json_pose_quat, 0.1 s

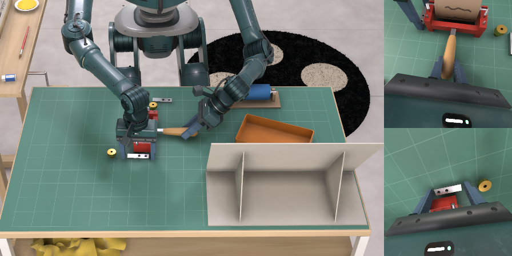R 615 -104 13, 0 0 -100, -14 -99 0, 74. L 540 43 19, 4 -69 -72, -97 13 -18, 25. Base. Camera 1904 -114 1344, -72 9 -69, 11 99 2
{"right": {"position": [0.615, -0.104, 0.013], "rotation": [0.002, 0.997, -0.071, 0.001], "gripper": 0.074}, "left": {"position": [0.540, 0.043, 0.019], "rotation": [0.220, 0.583, -0.720, 0.304], "gripper": 0.025}, "base": [0.000, 0.000, 0.000]}

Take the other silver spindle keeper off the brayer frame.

{"left": {"position": [0.540, 0.043, 0.018], "rotation": [0.221, 0.580, -0.723, 0.303], "gripper": 0.044}}
